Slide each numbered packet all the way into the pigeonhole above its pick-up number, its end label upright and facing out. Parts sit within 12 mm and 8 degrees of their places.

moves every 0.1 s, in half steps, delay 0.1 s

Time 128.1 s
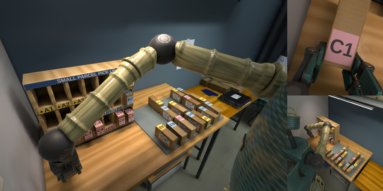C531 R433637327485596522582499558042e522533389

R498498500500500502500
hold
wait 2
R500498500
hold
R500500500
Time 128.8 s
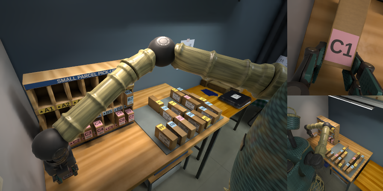C531 R432637327485597521582500557042e522533389

R500500500502500500500
hold
hold
R488498516
R476498533e502508509
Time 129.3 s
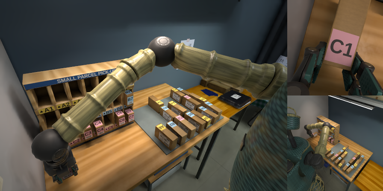C531 R431637328485596522582500558042e522533389

R466498545e503518515
R465500549e503514513
R464498553501500502500e503512513
R464498553e503514513
R464498553
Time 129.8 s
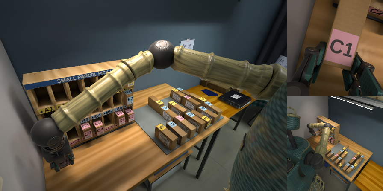C531 R421637341485596522582500558042e523537392

R463500553
R463500553
R465502549e497524503
R468504546
R475506537
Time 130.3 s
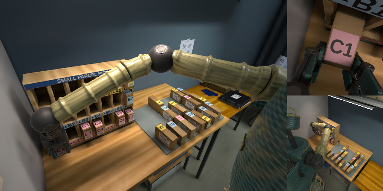C531 R412637355485596522582500557042e523542393

R485502521
hold
R500502500
hold
R500502500498500500510
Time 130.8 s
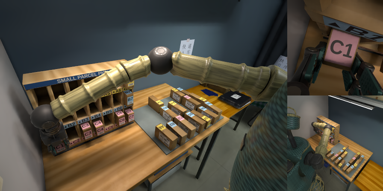C531 R410637358484596523582500558042e522543393

R500502500498500500506
hold
hold
R503498497
R515500481
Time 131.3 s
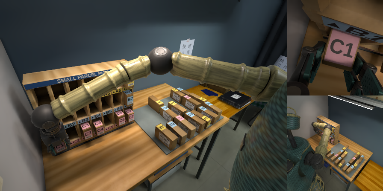C531 R410638358484596522582500558048e522543393

R527500463
R538498445e500482498
R545498441e502482500
R553498459500488500500e510476519
R559496487500472500511e524472547
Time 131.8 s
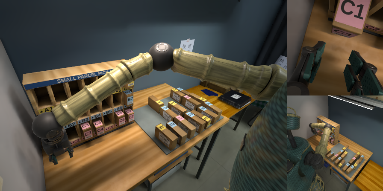C531 R422638345482596521578500563049e524537395

R571494513500456500500e540466573
R584492528500446498500e553462589
R588490536499442498500e563466598
R587490540498440500500e567472597
R587492542500440500500e570480593
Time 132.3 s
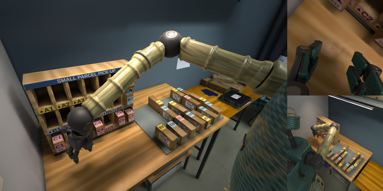C531 R442636352474596512542500591059e538528417

R587492542500440498500e573486590
R584492543499440498500e576486584
R584490545499442498500e581488581
R584490543498442500500e584494578
R584492543498442500500e587498575
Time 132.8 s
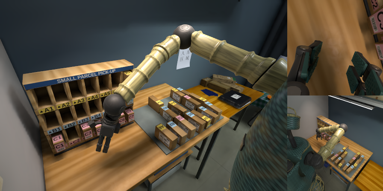C531 R467633365472596495483500598059e559524440

R584492545500440500500e590500571
R583490547500440498500e589504565
R585490547500440498500e592506561
R586492545499440498500e593510558
R584492545499440498500e591512551
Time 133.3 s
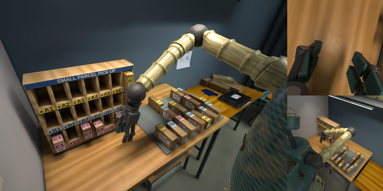C531 R488631375478596482438500578059e583525457

R583490547500440498500e588514544
R583488547500440498500e589514540
R583488547500442498500e588514536
R581490548502442499500e583514530
R580490550502440499500e577510523
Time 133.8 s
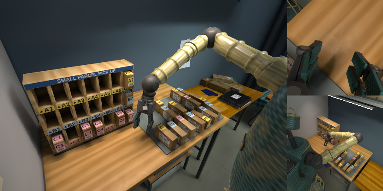C531 R511628388490596475406499534059e607528468

R580490550503440497500e575508520
R580492550502440499500e578510519
R580494550500440498500e576510516
R582494551500440498500e573508512
R580494552500442498500e574508510
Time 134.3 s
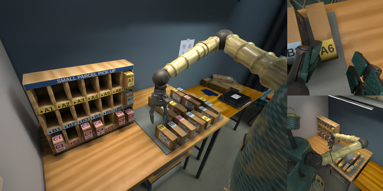C531 R533626401505597475402499479059e629531472

R575494549500444498500e566506506
R558494539500454498500e554506505
R540496528500468498500
R521498517500484498500
R507500506500494498500
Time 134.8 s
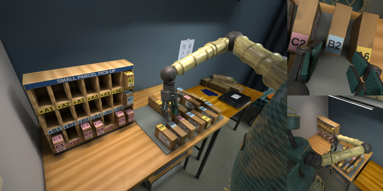C531 R547625411513597478416499446059e642532473

hold
hold
R498516501
R497534503
R498548501
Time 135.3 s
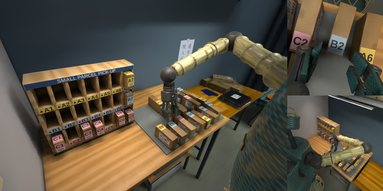C531 R546628411514597478416500446059e640533474

R500554500e489526503
R502560499e487532503
R500560498e485528503
R500552500e484522500
R498542500e487520501
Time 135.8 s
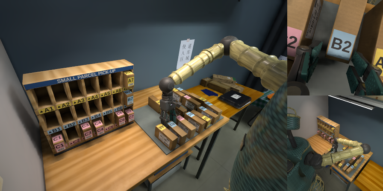C531 R546644411514597478416500446059e636540474

R500524498
hold
hold
R500498500500500500479
hold
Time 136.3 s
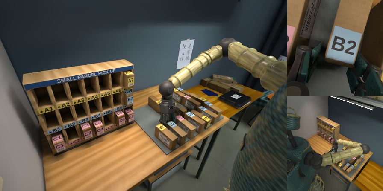C531 R546647411514597478416500446044e636542474

hold
hold
hold
R499500498500500500496
hold
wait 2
